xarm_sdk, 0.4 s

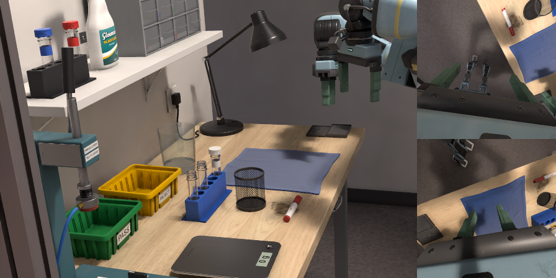R 310 -342 204, 12 17 -98, 76 62 20, 45. L 431 -30 315, 0 0 -100, 0 -100 0, 110. Camera 1311 1152 702, -35 -88 -32, -91 40 -8
right.set_servo_cartesian([310.0, -341.6, 203.8, 168.2, -3.2, 130.2])
right.set_gripper_position(351)
left.set_servo_cartesian([431.2, -30.3, 315.3, 180.0, 0.0, 0.1])
left.set_gripper_position(850)

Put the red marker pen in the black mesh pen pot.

right.set_servo_cartesian([325.8, -340.6, 159.6, 165.9, -5.8, 113.4])
left.set_servo_cartesian([431.1, -30.0, 315.3, 180.0, 0.0, 0.1])
